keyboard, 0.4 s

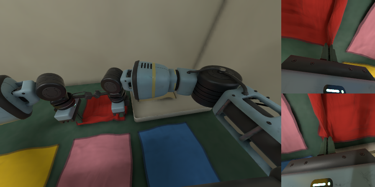R -96 412 266, -1 100 0, -16 0 99, 2. L -288 411 232, 0 100 0, 18 0 -98, 2. Base. Head -5 45. Camera 443, 0 71 71, 100 0 0

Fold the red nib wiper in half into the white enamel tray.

R> f13 w1 x2 L> f14 x2
